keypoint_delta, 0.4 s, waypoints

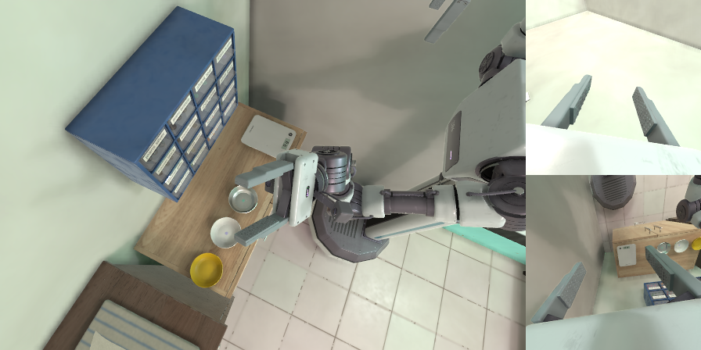R 403 354 514, 0 100 0, -33 0 -94, 104. L -5 301 66, -69 -55 -47, 1 -66 75, 70. Camera 1808, 6 93 36, 100 -6 0

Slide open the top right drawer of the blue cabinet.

R500500500500500500500500500 L523514526471536613442490586
